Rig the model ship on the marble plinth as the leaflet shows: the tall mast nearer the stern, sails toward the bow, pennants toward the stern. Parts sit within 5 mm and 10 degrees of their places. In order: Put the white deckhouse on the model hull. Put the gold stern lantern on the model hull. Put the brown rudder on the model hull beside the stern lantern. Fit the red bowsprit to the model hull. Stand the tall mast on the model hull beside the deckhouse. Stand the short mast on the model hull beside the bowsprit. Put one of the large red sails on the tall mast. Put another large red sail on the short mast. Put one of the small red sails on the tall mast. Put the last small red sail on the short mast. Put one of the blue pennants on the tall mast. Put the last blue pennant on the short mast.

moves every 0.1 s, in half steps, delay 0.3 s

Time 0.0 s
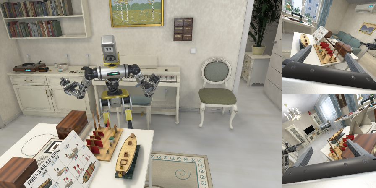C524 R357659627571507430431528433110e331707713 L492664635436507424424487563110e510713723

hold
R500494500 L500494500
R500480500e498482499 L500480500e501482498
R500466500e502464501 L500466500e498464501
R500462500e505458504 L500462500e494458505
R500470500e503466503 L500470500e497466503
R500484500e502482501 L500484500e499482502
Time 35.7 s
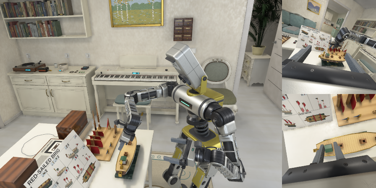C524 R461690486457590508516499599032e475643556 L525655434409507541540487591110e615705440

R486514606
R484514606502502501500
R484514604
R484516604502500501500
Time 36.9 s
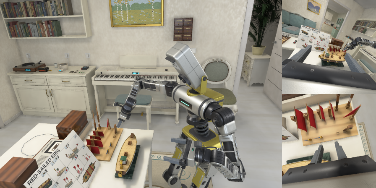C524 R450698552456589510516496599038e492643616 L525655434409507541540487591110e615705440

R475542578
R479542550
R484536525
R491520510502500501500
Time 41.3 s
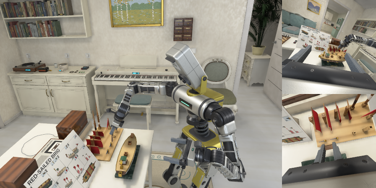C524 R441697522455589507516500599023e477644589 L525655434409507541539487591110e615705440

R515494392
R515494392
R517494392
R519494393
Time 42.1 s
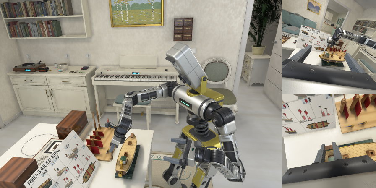C524 R448695477456589508516499599023e477645548 L525655434409507541539487591110e615705440

R535540431
R535552458
R527552485
R521542500
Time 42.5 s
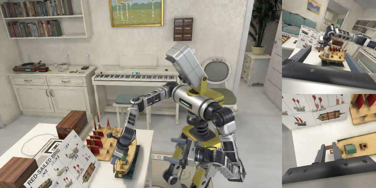C524 R456699455456589508516500599023e490646522 L525656433409507541539487591110e615705440

R511524505
hold
hold
R500500500502500501500
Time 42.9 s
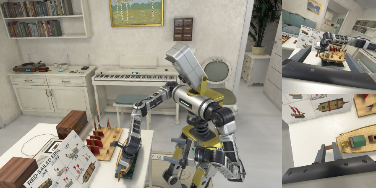C524 R461708453455589507516500599023e492651521 L525655434409507541540487591110e615705440

hold
hold
hold
R500508508
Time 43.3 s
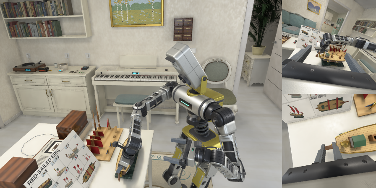C524 R461708453455589508516500599023e492651521 L525655434409507541540487591110e615705440

R500514515498502499500
R501520511
R501522504
R500524500
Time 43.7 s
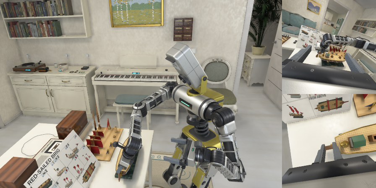C524 R461709454455589508516500599023e492651521 L525655433409507541540487591110e615705440

R500524500
R500514500
R500504500
hold
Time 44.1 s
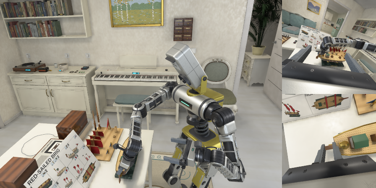C524 R461714455455589507517500599023e491654522 L525655433409507541540487591110e615705440

hold
R500504500501500498510
R500504500501500498508
hold
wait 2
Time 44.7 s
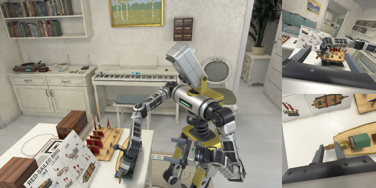C524 R461715455456589508517500599032e492654522 L525656434409507541540487591110e615705440

hold
R499478498
R499452496
R497424497500502500500
R493410504500504500500
R487408523502510501500
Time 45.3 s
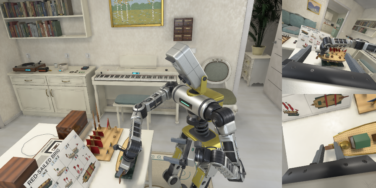C524 R461714455456589507517500599031e492654522 L525655433409507541540487591110e615705440

R481418544502518501500
R472444569503526503500
R463472589503532503500
R462498601504536501500
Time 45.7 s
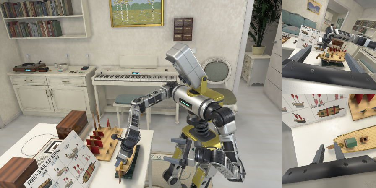C524 R459695457456589509520500598031e489645524 L525655433409507541540487591110e615705440

R463514606504536501500
R463522604506536502500e474494567
R465524604506536502500e478486562
R465522604503536503500e481490565
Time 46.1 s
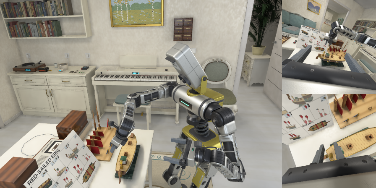C524 R451688478458588523545498589031e480642539 L525655434409507541540487591110e615705440

R467522605503534503495e485498566
R469522606504534501500e489500568
R471520606504536501500e492504564
R473516607506536502500e496498563
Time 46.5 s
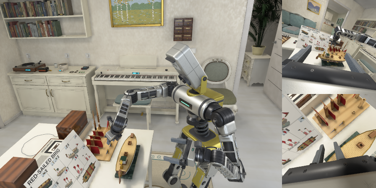C524 R444693498463586534565497576031e476640550 L525655433409507541540487591110e615705440

R475514607506536502500e499492560
R473514607503536503500e500496556
R473516607503536503500
R473516607504536501500
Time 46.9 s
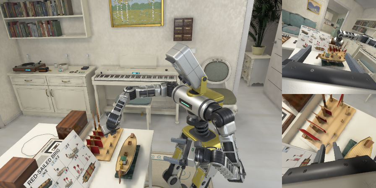C524 R437697521473585546583496556026e474640565 L525655433409507541540487591110e614705440

R475514605504536501500
R475514605505536504500
R474516605505536504500
R474520603504534501500
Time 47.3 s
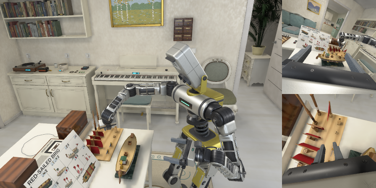C524 R431700545485583553595497531026e475641577 L525655434409507541540487591110e615704441

R477522602504532501500
R480530598503530503500
R485536587503526503500
R490536564501516502500
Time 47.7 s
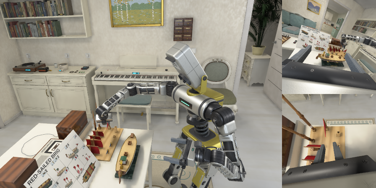C524 R424705571501581558600498501026e477644586 L525655433409507541540487591110e615704441

R495530538501508502500
R499516516
hold
R500500500
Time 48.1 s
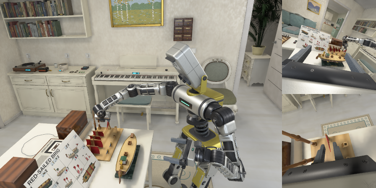C524 R422711586510580559599499485026e477647587 L525655434409507541540487591110e615704441

hold
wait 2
R502514507498500499500
R502530515
R502538523498500501500
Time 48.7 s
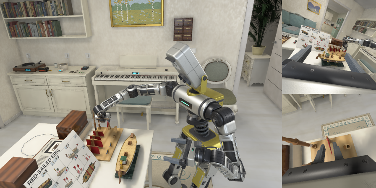C524 R421714589510580559599500484026e478648588 L525655434409507541540487591110e615704441

R503538524496500501500
R503536524
R503532520
R502526515
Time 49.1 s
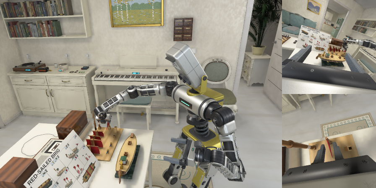C524 R422720592510581558599500484026e479651589 L525655433409507541540487591110e615704441

R502520513
R502510509
hold
R500500500
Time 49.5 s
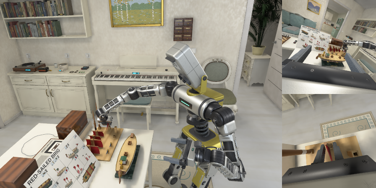C524 R422726596510582557599499484026e479653589 L525655433409507541540487591110e615704441

R500500500500500500474
hold
hold
hold
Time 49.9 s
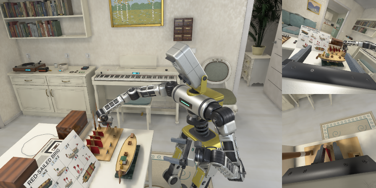C524 R423727597510582557599499484023e479654590 L525655433409507541540487591110e615704441

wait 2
R500482500
R500466500
R500460500
R502462499498500501500
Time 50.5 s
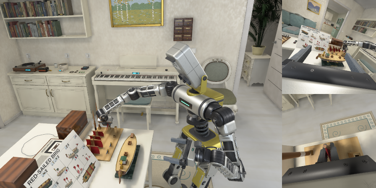C524 R423727597510582557599499484010e479654590 L525655433409507541540487591110e615704441

R508460494491500502500
R514456487485500502500
R523444478476500503500
R532432470467500505500
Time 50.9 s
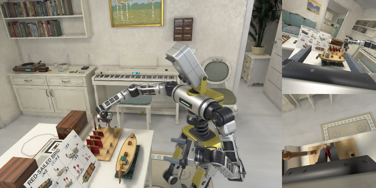C524 R423717597509583555599500484010e480648596 L525655433409507541540487591110e615704441

R537430465463500504500
R542432462463502504500
R550440458463500506500
R558448452461500505500
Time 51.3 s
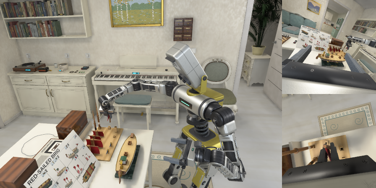C524 R429705592506592538599500485010e485643606 L525655434409507541540487591110e615704441

R566456444462500503500
R572462440462500503500
R579472436463500506500
R584480435461500505500
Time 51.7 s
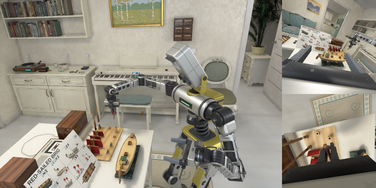C524 R440692582501599511599500484010e495638619 L525655434409507541540487591110e615704441

R581488436462500503500
R576498439462500503500e559502534
R569510443461500505500e561506532 Le498504493
R561522449461500505500e560502530
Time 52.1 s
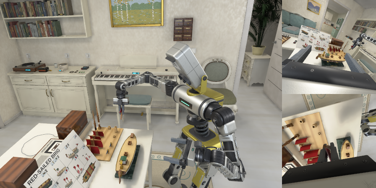C524 R460686567497598480599500485010e510637631 L525655434409507541540487591110e615704441

R553534455463500506500e555498524
R544544463465500504500e546498520
R530544475476500503500e530500513
R516538488487500502500
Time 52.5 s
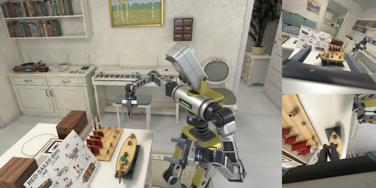C524 R472689557493590457599500485010e520637636 L525655434409507541540487591110e615705440

R506524495494500500500
R502508499
hold
hold
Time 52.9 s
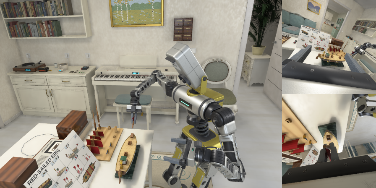C524 R478698553491582444599500485010e527637639 L525655434409507541540487591110e615705440

hold
R499520504
R498540508498500501500
R497546510
R498544508498502501500
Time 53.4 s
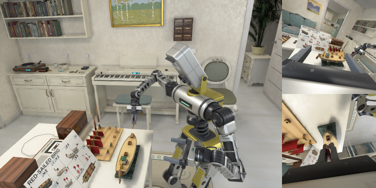C524 R478698552491582443599500485010e527637639 L525655434409507541540487591110e615705440

R496532499
R497520489
R497510482
R497508482
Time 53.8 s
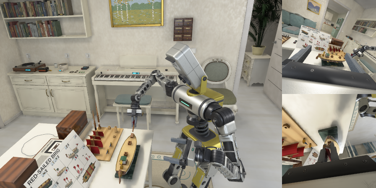C524 R478708554490581442599500484010e525637638 L525655434409507541540487591110e615705440

R497508480
R496508478
R497508476
R496508478
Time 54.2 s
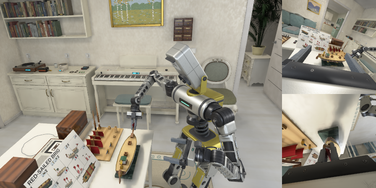C524 R477711551490581442599500484010e521637637 L525655433409507541540487591110e615705440

hold
R499500496498500499500
hold
hold
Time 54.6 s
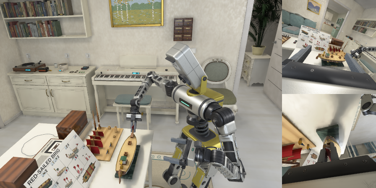C524 R476712546490581442599500484010e516639635 L525655434409507541540487591110e615705440

R499500496500500500515
hold
hold
hold
